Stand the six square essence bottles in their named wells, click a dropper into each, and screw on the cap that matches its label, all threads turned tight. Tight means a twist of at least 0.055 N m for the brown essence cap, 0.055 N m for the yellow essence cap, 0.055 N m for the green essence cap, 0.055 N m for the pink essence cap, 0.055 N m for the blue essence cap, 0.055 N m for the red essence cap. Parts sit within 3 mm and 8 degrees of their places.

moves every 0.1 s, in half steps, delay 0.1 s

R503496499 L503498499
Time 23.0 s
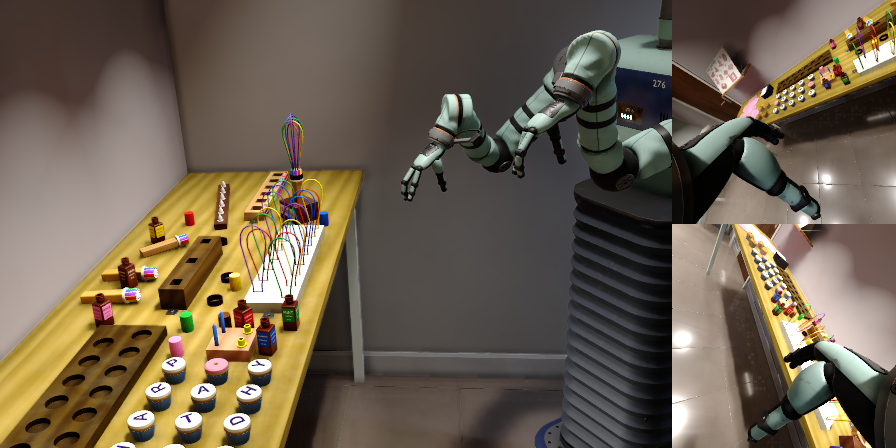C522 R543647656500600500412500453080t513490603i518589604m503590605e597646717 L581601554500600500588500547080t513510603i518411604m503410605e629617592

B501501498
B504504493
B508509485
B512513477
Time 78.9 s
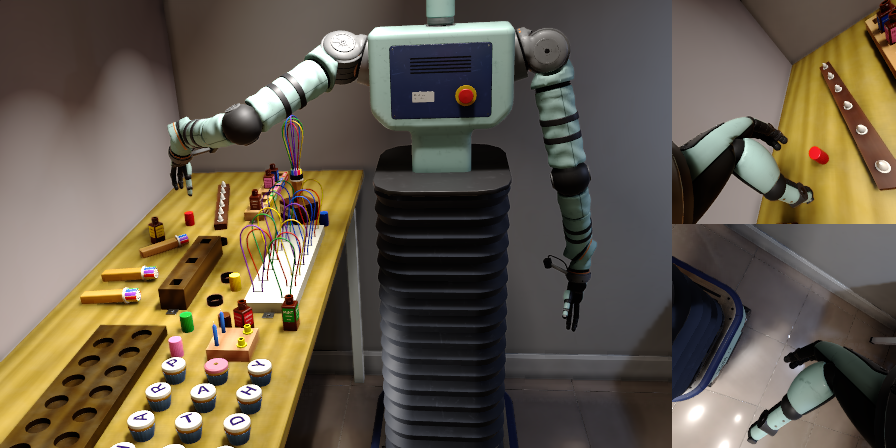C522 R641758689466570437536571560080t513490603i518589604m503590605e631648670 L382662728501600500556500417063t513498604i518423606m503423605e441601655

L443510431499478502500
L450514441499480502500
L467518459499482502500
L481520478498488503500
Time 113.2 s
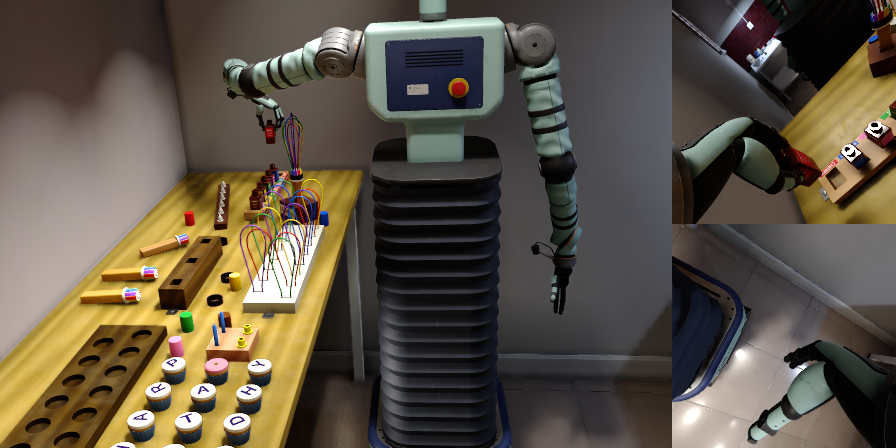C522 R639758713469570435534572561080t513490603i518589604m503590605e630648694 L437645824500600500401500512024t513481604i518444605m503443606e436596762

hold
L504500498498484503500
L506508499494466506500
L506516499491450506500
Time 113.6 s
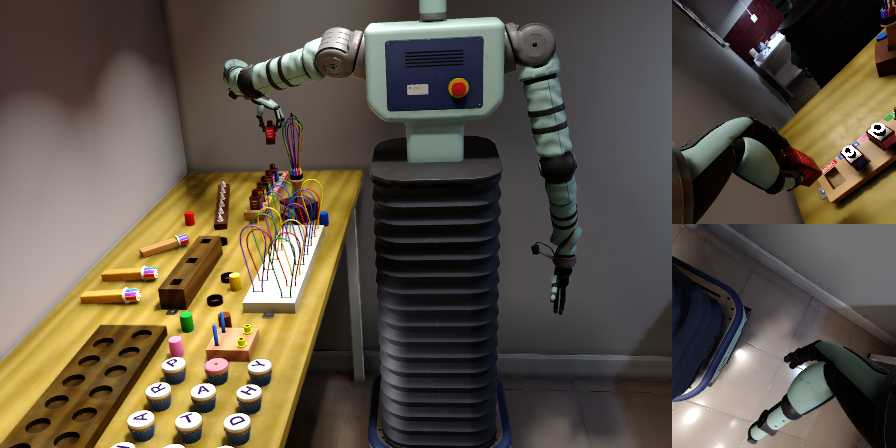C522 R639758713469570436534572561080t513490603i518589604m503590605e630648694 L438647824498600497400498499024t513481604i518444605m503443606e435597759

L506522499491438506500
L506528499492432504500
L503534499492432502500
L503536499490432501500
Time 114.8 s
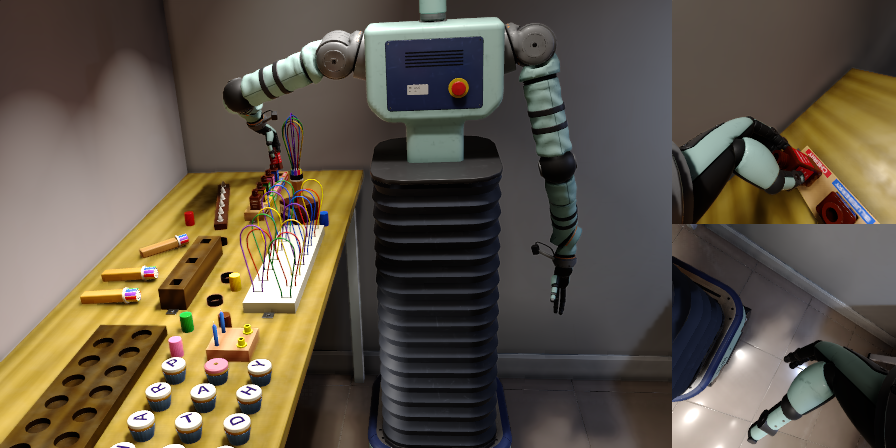C522 R639758713469570436534572561080t513490603i518589604m503590605e630648694 L438669824518596481483483403024t513481604i518444605m503443606e428601741

hold
L503496499500500500500
hold
L500498500
L499504504498502499500
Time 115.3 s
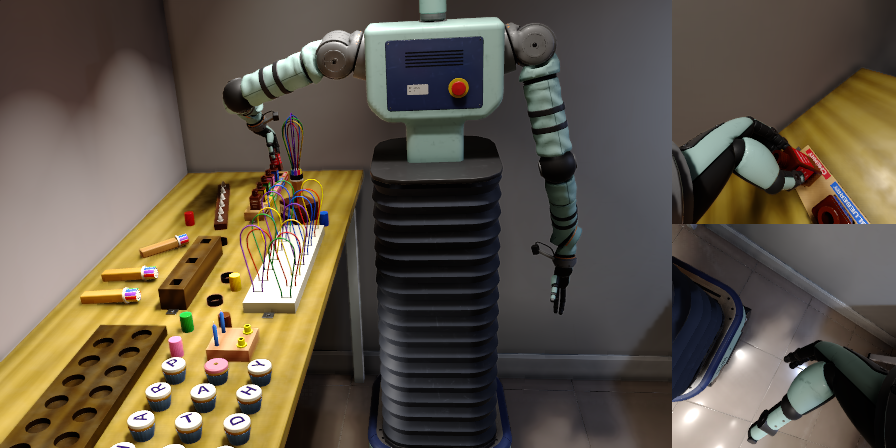C522 R639758713469570436534572561080t513490603i518589604m503590605e630648694 L439669824519596481485483402024t513481604i518444605m503443606e428601741

L498512511497504498500
L498512511
L498506506
L498504503502500501500
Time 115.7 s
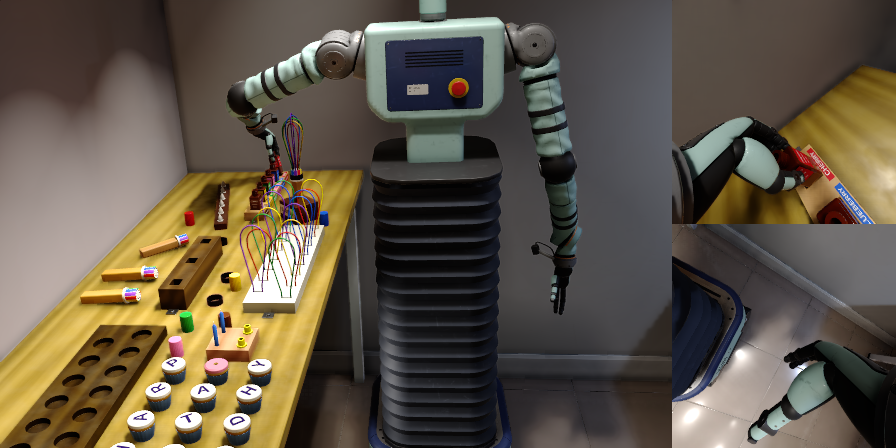C522 R639758713469570436534572561080t513490603i518589604m503590605e630648694 L438672826520596479483482403024t513481604i518444605m503443606e430604744

L499504504504500505500
L504504498511500512500
L508506491518500517500
L512508486521500519500
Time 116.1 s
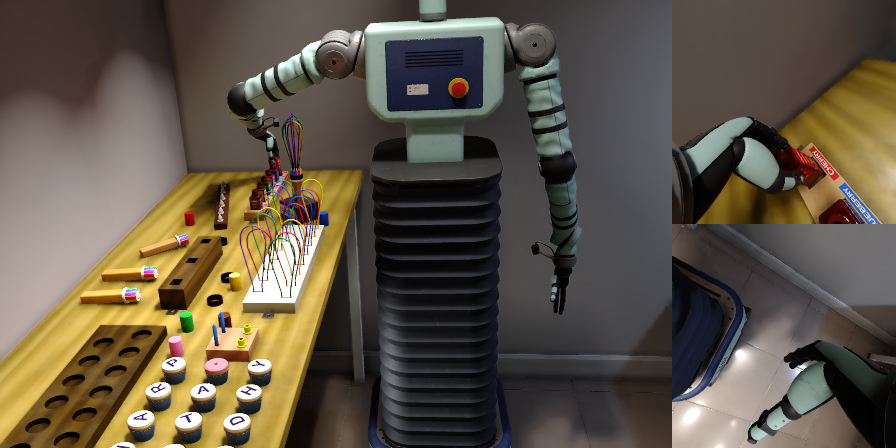C522 R639758713469570436534572561080t513490603i518589604m503590605e630648694 L438674826514598484484487402024t513481604i518444605m503443606e430604743

L513510487521500519500
L512512489514500514500t500485496i499510497m501506498
L510512492509500508500
L505506496505500503500
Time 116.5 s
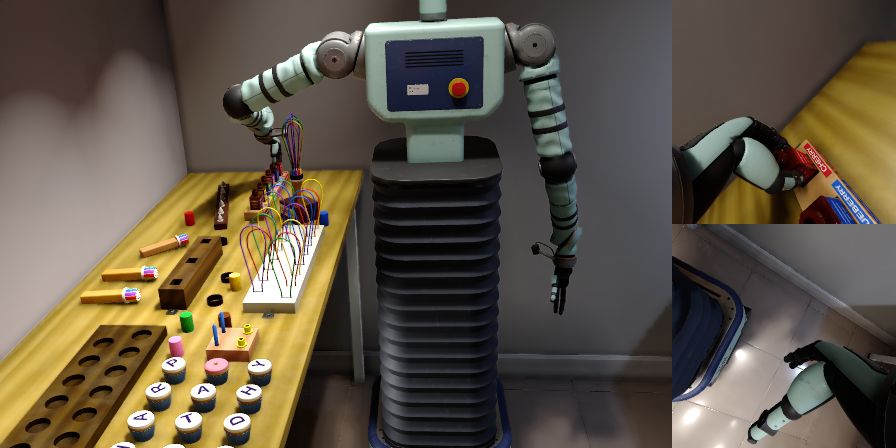C522 R639758713469570436534572561080t513490603i518589604m503590605e630648694 L440677824502600498485498401024t513481604i518444605m504444605e428605735

Lt501484496m500505498
Lt502482495i499511497
hold
L501500498499500502500t501486497i500508498m500504499
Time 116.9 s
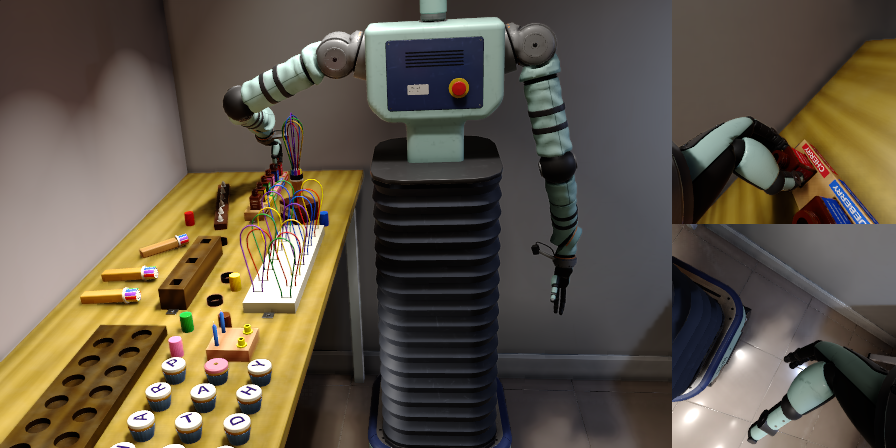C522 R639758713469570436534572561080t513490603i518589604m503590605e630648694 L440677824501600499485499401024t513481604i517444605m504444605e428605735

Lt500496499i500503499m500502499
L501498498t500501500i501500500m500499500
Lt500501500i500499500m500499500
L500494500t500502500i500498500m500498500
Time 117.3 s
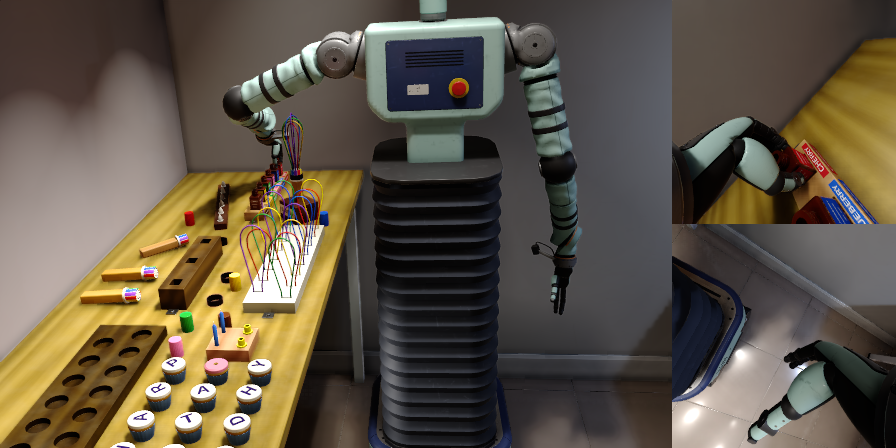C522 R639758713469570436534572561080t513490603i518589604m503590605e630648694 L440677824501600499485499401027t512483604i518443605m503442605e428605735

L500484500t500502500i500497500m500497500
L500470500t500505500i500494500m500493500
L501452498500494500500t500510500i500489500m500489500
L498442496500488500500i500488500m500489500
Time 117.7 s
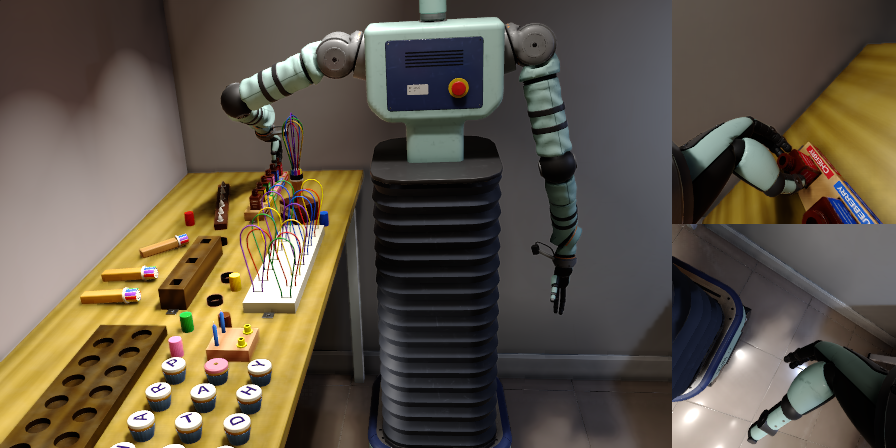C522 R639758713469570436534572561080t513490603i518589604m503590605e630648694 L440673824501600499486499401036t512486604i517438605m503437605e427603734

L479450491500486500500
L454468482500484500500
L431482474500478500500
L416490468500472500500m500499500
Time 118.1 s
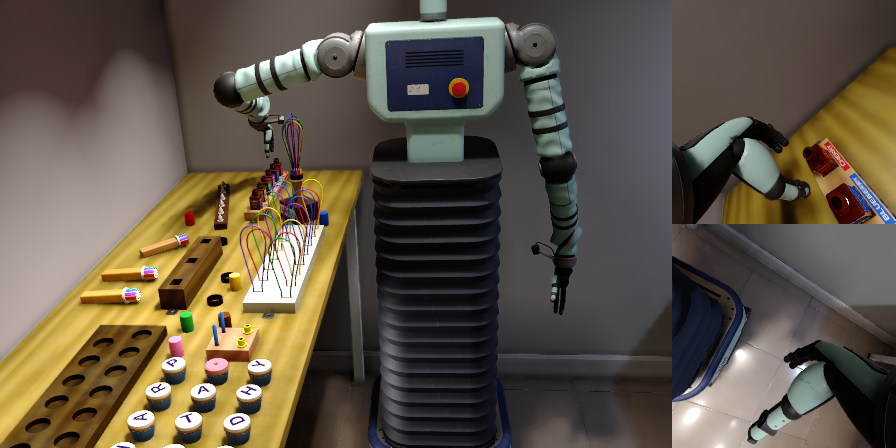C522 R639758713469570436534572561080t513490603i518589604m503590605e630648694 L432664821501600499498499400052t512493604i517428605m503428605e424595731

L411496468502470501500
L412504466501470503500
L412512466499470502500
L416520468499470502500
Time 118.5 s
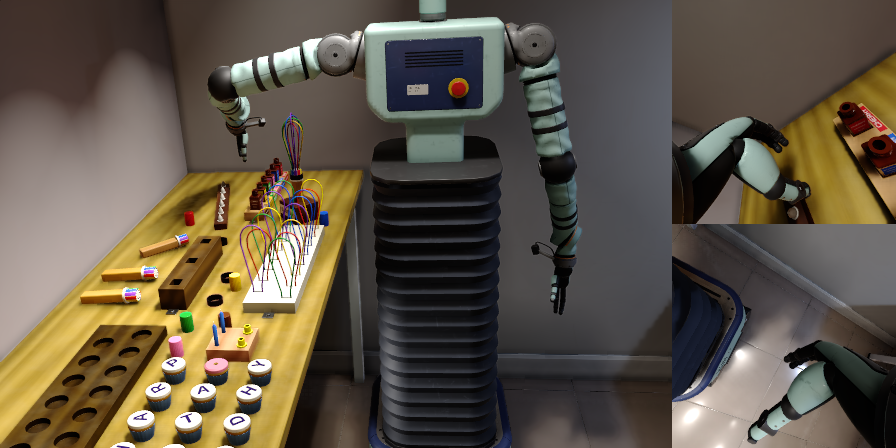C522 R639758712469570436534572561080t513490603i518589604m503590605e630648694 L410666813501600499524499403053t512494604i517428605m503428605e422590725

L429534473499470502500
L445544478501472503500
L467540488501478503500
L488532497499484502500
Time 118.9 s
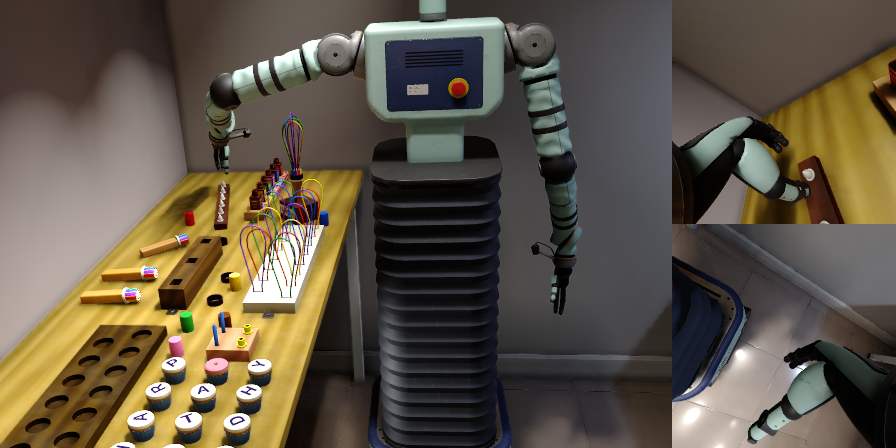C522 R639758713469570436534572561080t513490603i518589604m503590605e630648694 L397674808501600500543499410053t512494604i517428605m503428605e423597724

L500516500
L503504499
L503498499502500501500
hold
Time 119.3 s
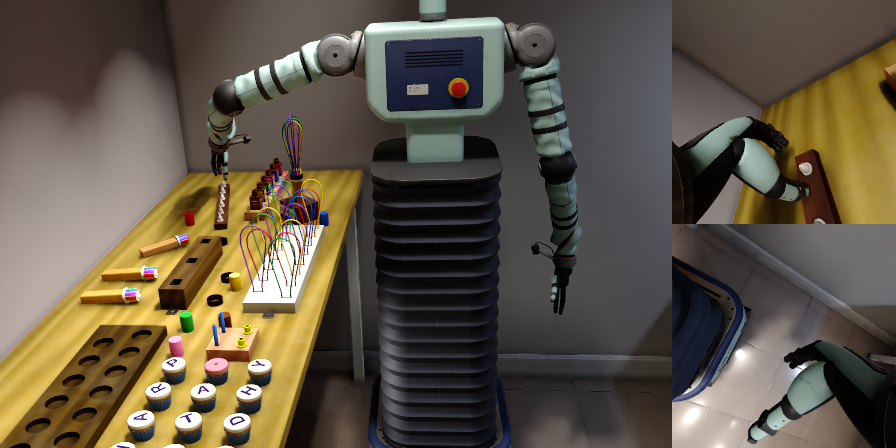C522 R639758713469570436534572561080t513490603i518589604m503590605e630648694 L397677808500600500546500411053t512494604i517428605m503428605e424599725

hold
hold
Lt500502500i499497500m500504499
Lt500507501i498492501m500518492
Lt500512500i496487500m501530477
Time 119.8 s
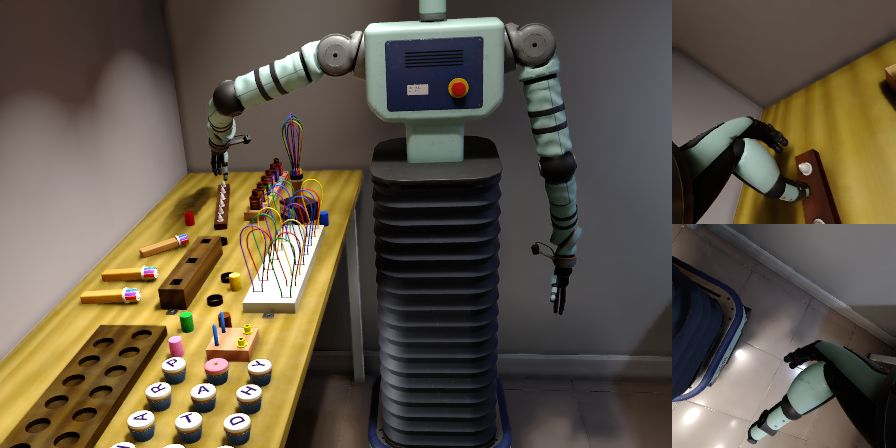C522 R639758713469570436534572561080t513490603i518589604m503590605e630648694 L397677808500600500546500411054t512495605i517426605m503430604e424599724

Lt500514499i496487498m502529467
Lm502517468
hold
Lm500501492
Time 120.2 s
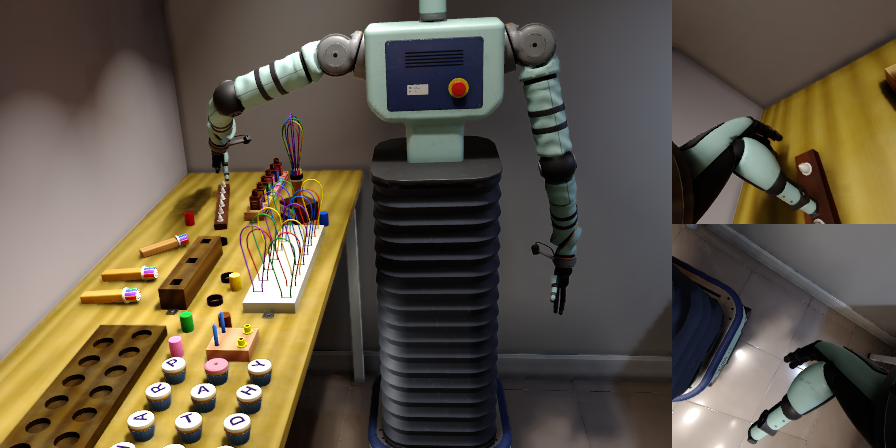C522 R639758713469570436534572561080t513490603i518589604m503590605e630648694 L397677808500600500546500411059t512509604i513411604m505463566e424599724

Lm500500497
Lt500494501i500502501m500500498
L502498501t500488501i500508501
L501500503t500485501i500511501
L502504501t500488500i500511500
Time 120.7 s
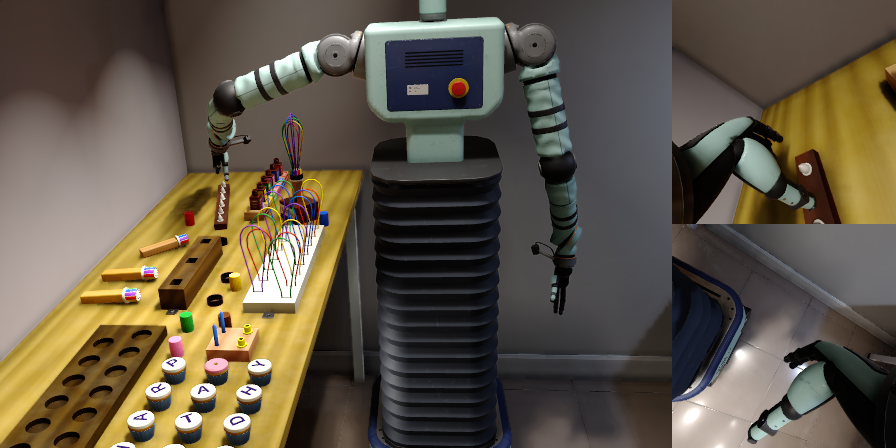C522 R639758713469570436534572561080t513490603i518589604m503590605e630648694 L397678808500600500546500411045t512499605i513419605m505463562e424600725

L502510501t500489500i500512500
L500514500t500487500i500513500
L500516500t500486500i500513500
L503516499i500512500
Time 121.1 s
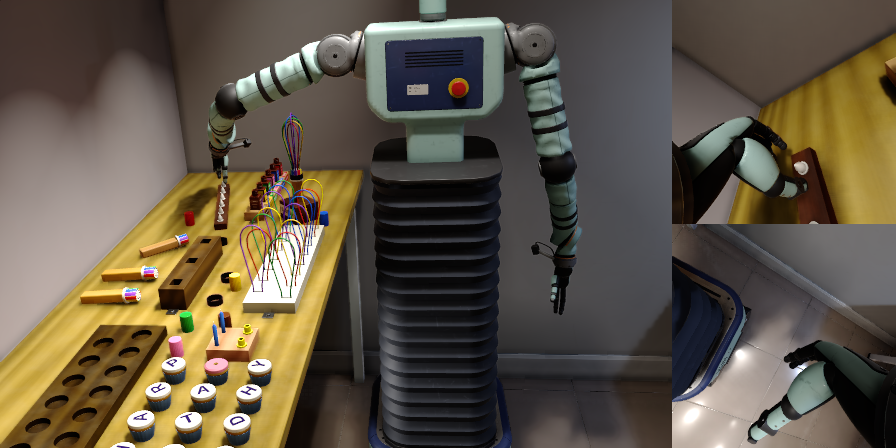C522 R639758713469570436534572561080t513490603i518589604m503590605e630648694 L396681808500600500546500411023t512484605i513435605m505463562e425602726

L503516499t500492500i500512500
L502510501t500491500i500512500
Lt500496500i500505500
L501498498t501495499i501505499m500500499
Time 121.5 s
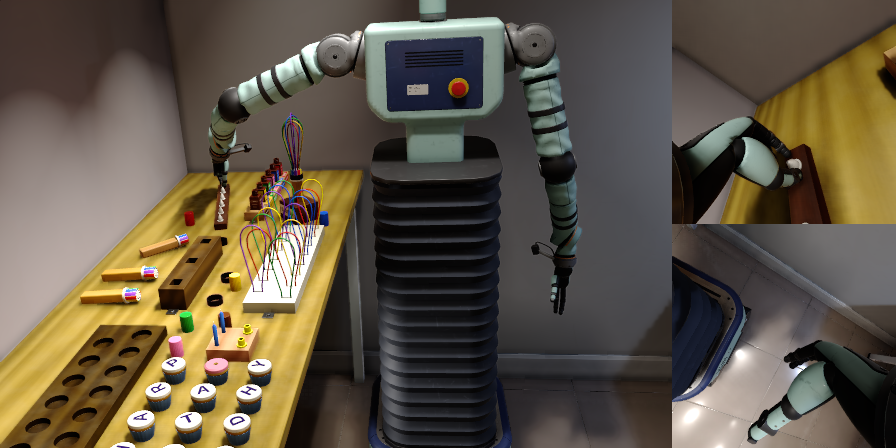C522 R639758713469570436534572561080t513490603i518589604m503590605e630648694 L396684809500600500546500411007t512475605i513447605m505464562e427605727

L501498498t500498500i500502500m501500500
Lt500499500i500501500m500500501
Lt500495499i500504499m500500499
Lt501491497i501508497m500500497
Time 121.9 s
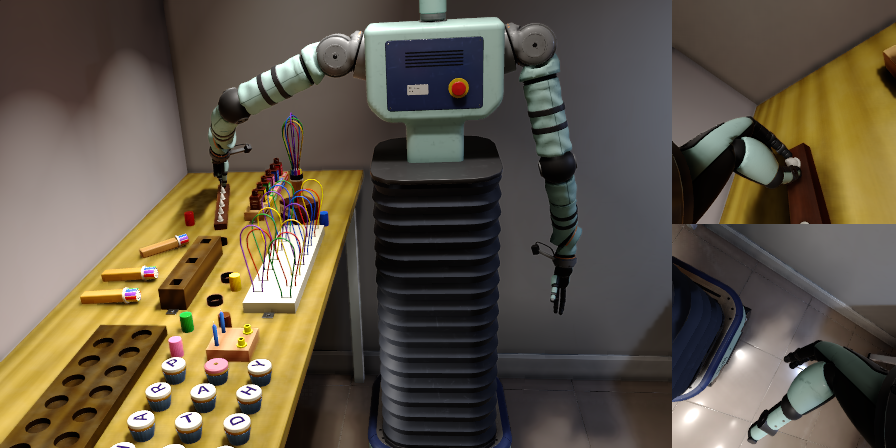C522 R639758713469570436534572561080t513490603i518589604m503590605e630648694 L396684808500600500546500411005t513474605i513449605m505464562e427605727

Lt501489496i501510496
L502494501m500500497
L502490501t501490497i502509497m500500497
L503480499
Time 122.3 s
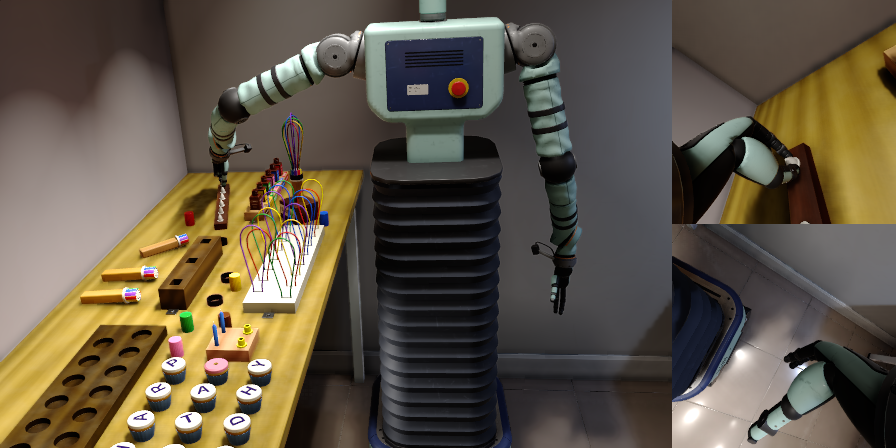C522 R639758713469570436534572561080t513490603i518589604m503590605e630648694 L396684809500600500546500411001t513471604i513452604m505463558e426604727

L503468499500502500500m500500497
L506450502500510500500
L518434505500522500500
L540426512500534500500i501510497m500500498
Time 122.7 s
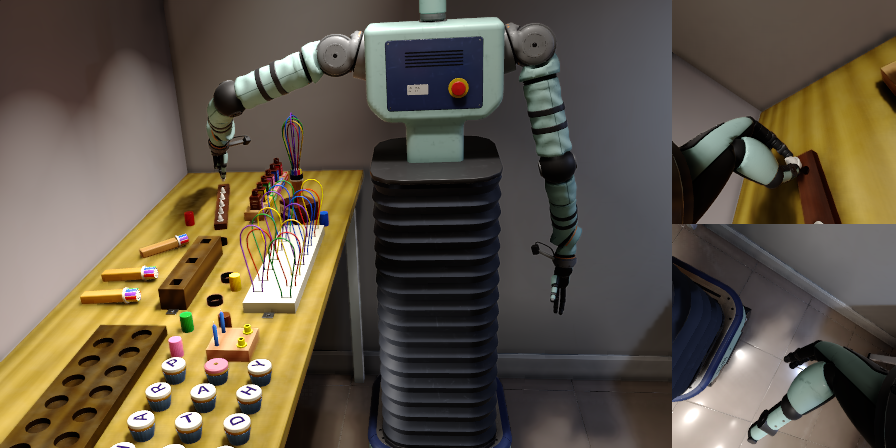C522 R639758713469570436534572561080t513490603i518589604m503590605e630648694 L398674809500600500539500408001t513471604i514451605m506463555e423596725

L563426520500542500500
L582442528500546500500
L595460534498546499500m500499499
L599476535499546497500
